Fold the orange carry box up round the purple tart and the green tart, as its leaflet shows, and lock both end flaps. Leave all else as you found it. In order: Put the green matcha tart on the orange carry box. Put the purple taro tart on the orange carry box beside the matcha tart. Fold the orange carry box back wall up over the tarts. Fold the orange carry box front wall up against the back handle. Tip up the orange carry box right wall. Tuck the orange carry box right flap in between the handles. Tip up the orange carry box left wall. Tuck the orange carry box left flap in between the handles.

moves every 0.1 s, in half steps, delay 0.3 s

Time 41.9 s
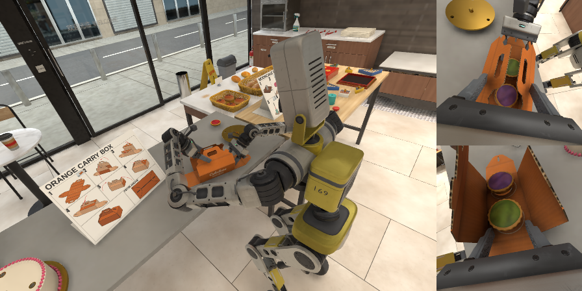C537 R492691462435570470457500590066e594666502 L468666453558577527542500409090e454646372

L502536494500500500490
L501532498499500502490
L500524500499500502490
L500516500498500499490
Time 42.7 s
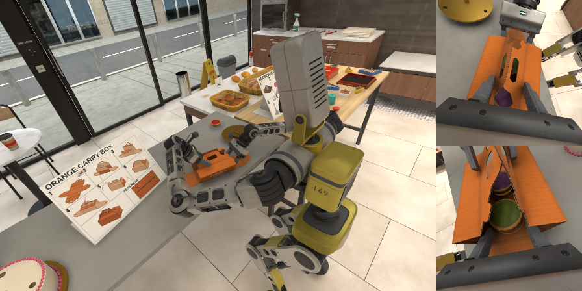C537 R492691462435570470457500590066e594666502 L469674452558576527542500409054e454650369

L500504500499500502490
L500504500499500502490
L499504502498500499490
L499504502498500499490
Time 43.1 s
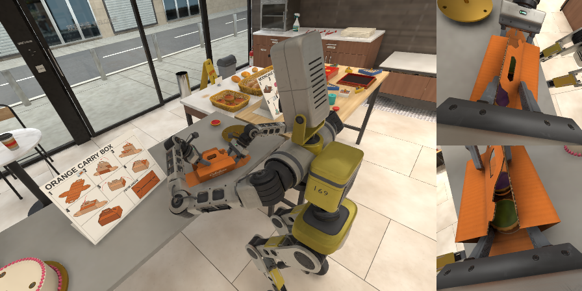C537 R492691462435570470457500590066e594666502 L469674452558576528542500409037e454650369

L500504500500500500490
L500506500500500500490
L500506500500500500491
L500504500500500500493
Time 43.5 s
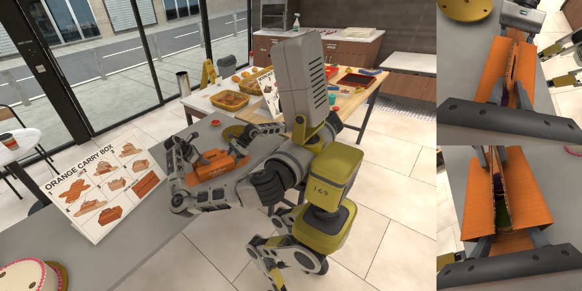C537 R492691462435570470457500590066e594666502 L469674452558577527542500409018e454650369

L500504500500500500495
hold
hold
hold
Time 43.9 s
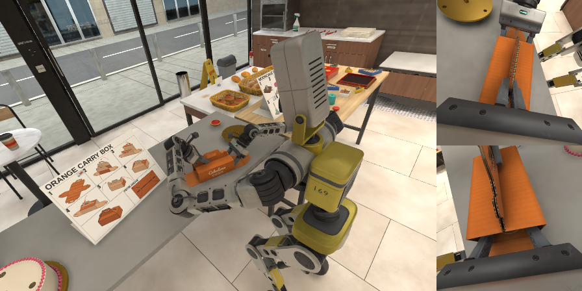C537 R492691462435570470457500590066e594666502 L469674452558576528542500409003e454650369

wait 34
R508502501
R517492505
R531484513503500493500
R540476519506500487500
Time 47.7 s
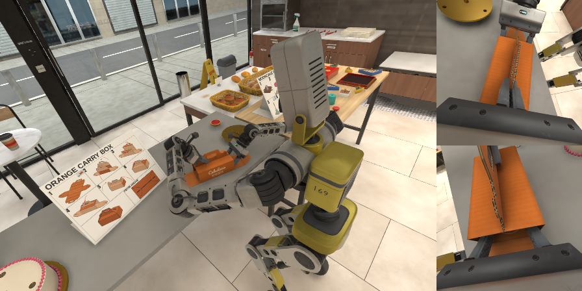C537 R492691462435570470457500590066e594666502 L469674452558576528542500409003e454650369

R545480522511500474500
R544488519516500463540
R537496516518500458540
R527500514518500458536
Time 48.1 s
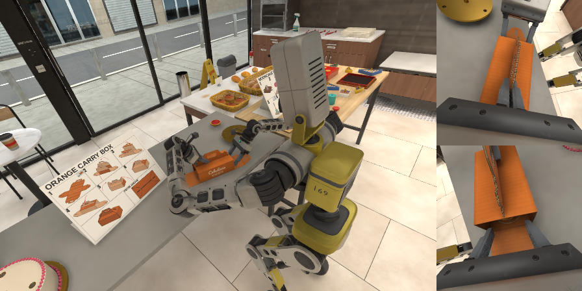C537 R499687466441576472458500591067e598662504 L469674452559576527542500409003e454650369

R515506506516500463500
R506514502513500469500
R502522501508500482500
R500524500
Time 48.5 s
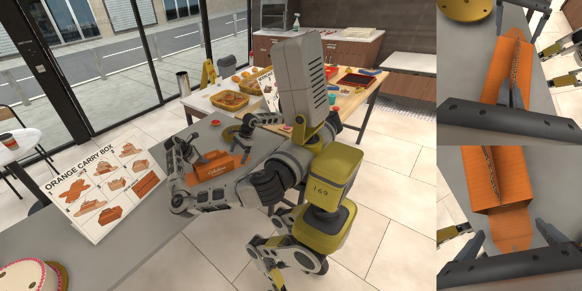C537 R506686469466593484458500591110e590655507 L469674452559576527542500409003e454650369

R500520500
R500516500
R500512500
R500508500500500500485
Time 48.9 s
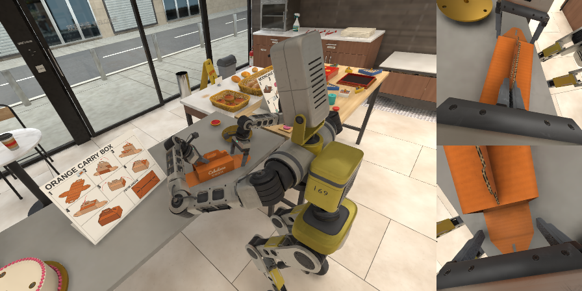C537 R507691469477597489458500591110e583653506 L469674452559576527542500409003e454650369

hold
hold
hold
R500502500500500500495
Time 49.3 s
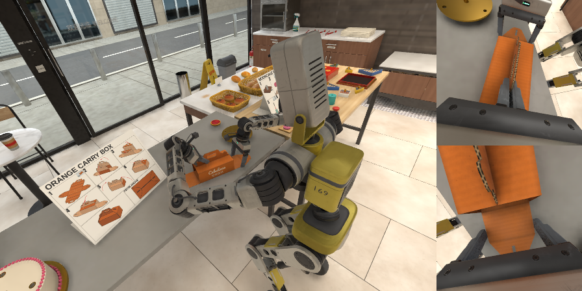C537 R507692469476597489458500591099e583654506 L469674452559576527542500409003e454650369

R500494500
R498484499
R494472498
R489464495
R482462492
R476464490
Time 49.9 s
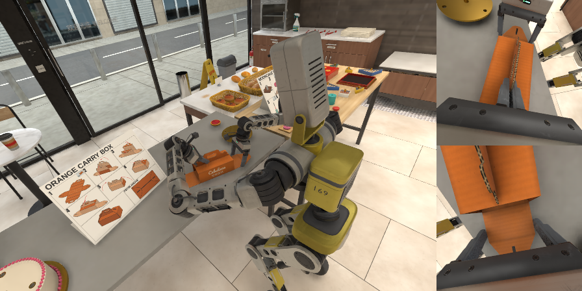C537 R507691469477597489458500591099e583654506 L469674452559576527542500409003e454650369

R471470487
R471478487
R482488492
hold
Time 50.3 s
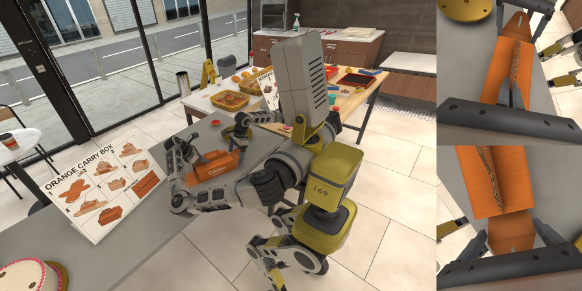C537 R503683467477597489458500591100e577650505 L469674452559576527542500409003e454650369

R498498499
hold
hold
R500498500
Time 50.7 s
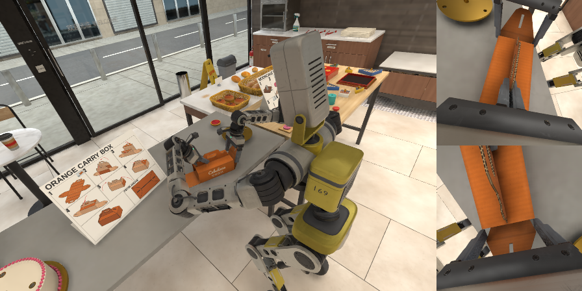C537 R499680466477597489458500591099e573648504 L469674452559576527542500409003e454650369

R500500500500500500511
hold
hold
hold
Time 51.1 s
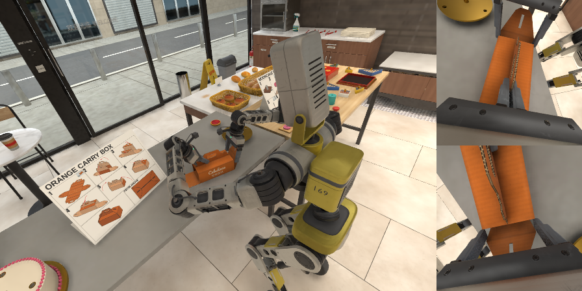C537 R499680466477597489458500591099e573648504 L469674452559576527542500409003e454650369

R513502506498500504500
R535502515497500507500
R556504526494500515500
R569506532491500520500
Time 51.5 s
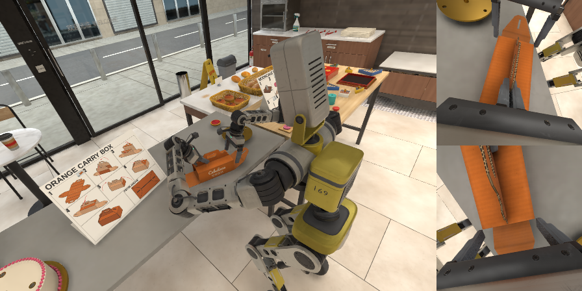C537 R499680466477597489458500591110e573648504 L469674452559576527542500409003e454650369

R575510534491498522490
R573512532489498521500
R559516525489500519465
R539518517493500517500
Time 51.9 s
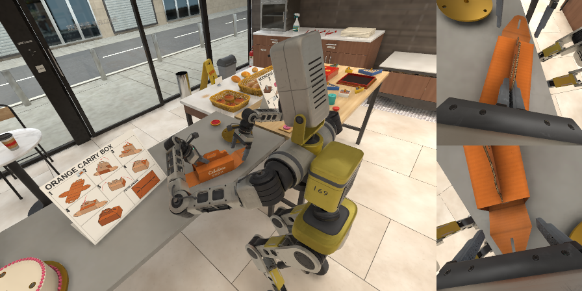C537 R510681471467593485458500591110e591651508 L469674452559576527542500409003e454650369

R517514507496500509460
R497508501
R483494495499500502489
R472474488
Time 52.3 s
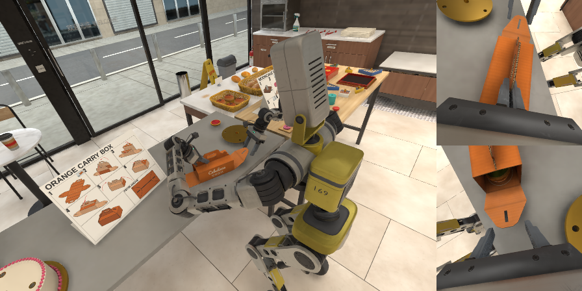C537 R523684476453586478457500590065e616652508 L469674452559576527542500409003e454650369

R463458484
R456448481
R449448478
R441456475
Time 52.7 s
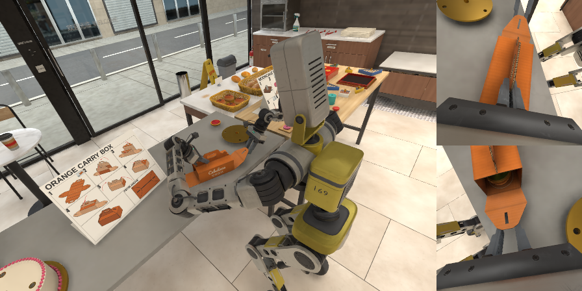C537 R520682475452585477457500590025e614652508 L469674452559576527542500409003e454650369

R438468471
R441480475
R450488479
R463494484500500500500
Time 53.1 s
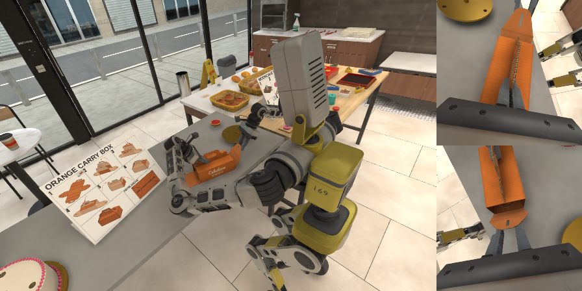C537 R509672470452585477457500590025e597651509 L469674452559576528542500409003e454650369

R471498487
R474504489
R476508490
R480510491
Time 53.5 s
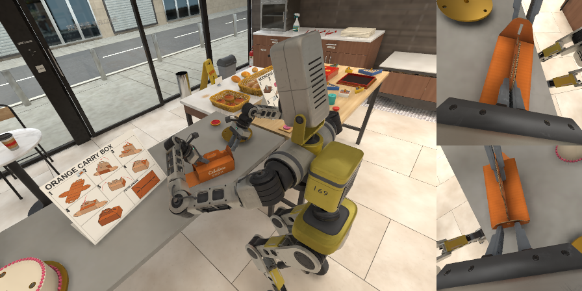C537 R498668465452585477457500590025e584650507 L469674452559576528542500409003e454650369

R483510493
R487510494
R491508496
R493508497
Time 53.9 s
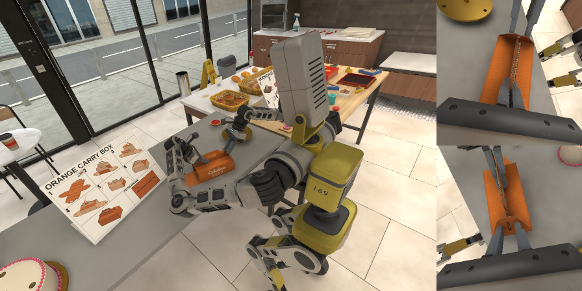C537 R493670463452585478457500590025e579650506 L469675452559576527542500409003e455650369

hold
hold
hold
R498504499 L502500501499500502522
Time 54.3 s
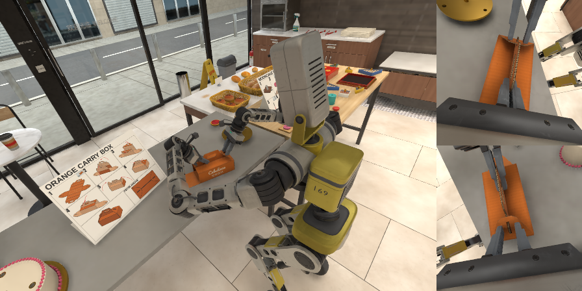C537 R491672462452585478457500590025e578651505 L469675452559576527542500409003e455650369

L498498499499500502537
L485490494498500504500
L467482486496500509540
L445484476492500518540
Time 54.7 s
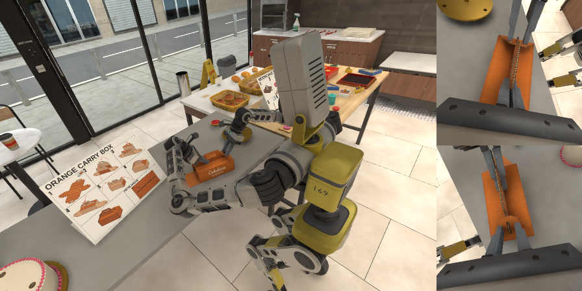C537 R491672462452585478457500590025e577651505 L469675452558576527542500409004e454650369

L428492469489500526540
L421506466487500529530
L423520467486500533500
L436540472487500531500
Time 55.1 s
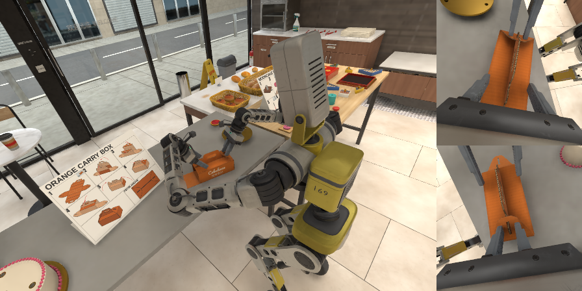C537 R491672462452585477457500590025e577651505 L462672449553581525542500409080e453646368

L454558480487500525500
L472566488490500518500
L487562494494500513500
L494546498
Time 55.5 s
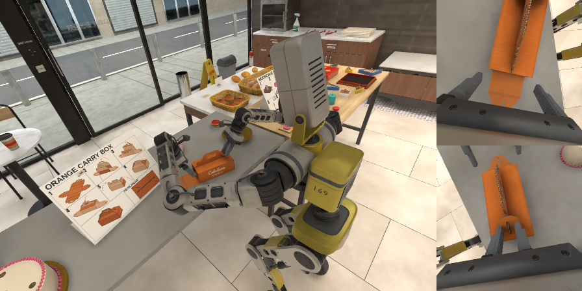C537 R491672462452585477457500590025e577651505 L447676441533593516542500409110e452642367

L498532499
L500520500
L502514501
L500510500
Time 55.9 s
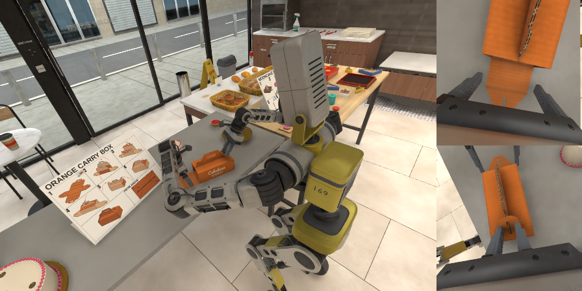C537 R491672462452585477457500590025e577651505 L443689439524597510542499409110e453645366

L500508500
hold
hold
L500504500500500500485
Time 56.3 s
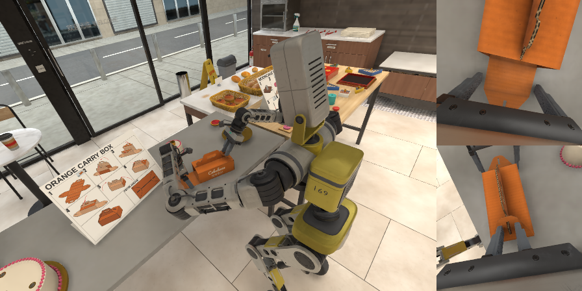C537 R491672462452585477457500590025e577651505 L443692439524597511542500409110e453647366

hold
hold
hold
L500502500500500500495
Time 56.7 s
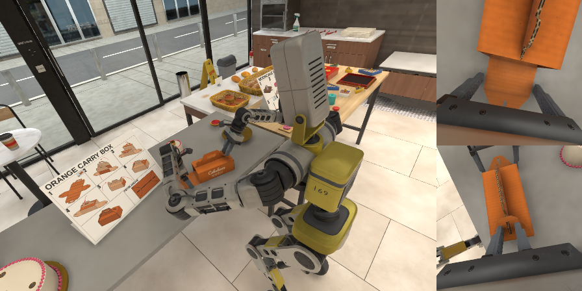C537 R491672462452585477457500590025e577651505 L443692439523597511542500409099e453647365

L500494500
L502484501
L506470502
L511464505
L518462510
L523464512
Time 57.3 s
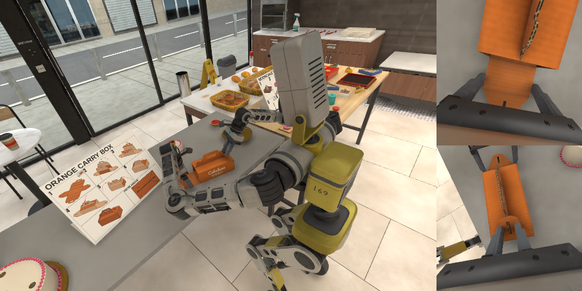C537 R491672462452585477457500590025e577651505 L443691439523597511542500409099e453646365

L529470514
L528478512
L518488508
hold
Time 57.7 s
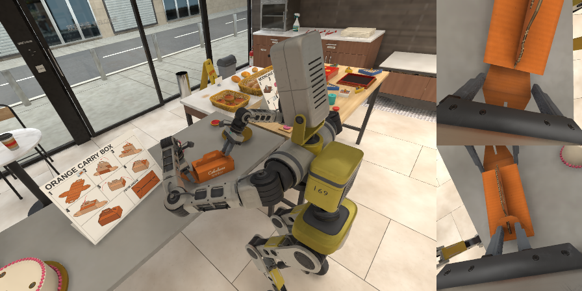C537 R491672462452585477457500590025e577651505 L446683441523597511542500409099e452643367

L500498500501500498500
hold
L500500500500500500511
hold
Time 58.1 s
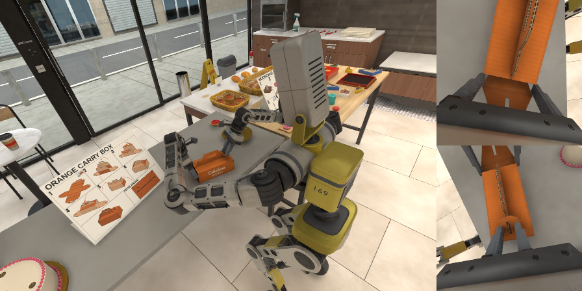C537 R491672462452585477457500590025e577651505 L450680443523597511542500409099e452643368

hold
hold
L494502498501500498500
L476502490502500494500
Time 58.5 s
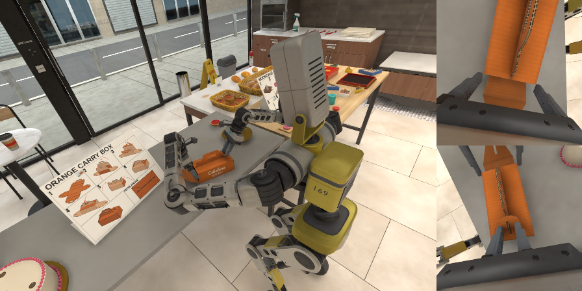C537 R491672462452585477457500590025e577651505 L450680443523597511542500409110e452643368

L454502480505500489500
L436504472508500482500
L425508468509500478490
L425512468509500478500
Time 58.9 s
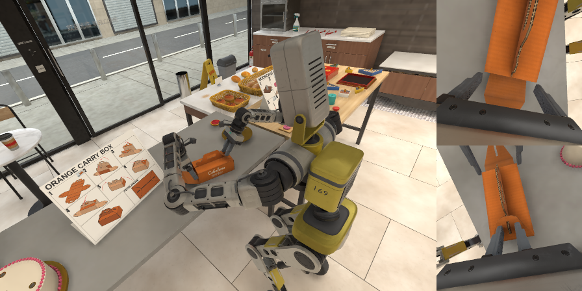C537 R491672462452585477457500590025e577651505 L448680442525596512542500409110e452643367

L432514471509500480462
L453516478508500482500
L474516489506500487460
L493510497502498494500
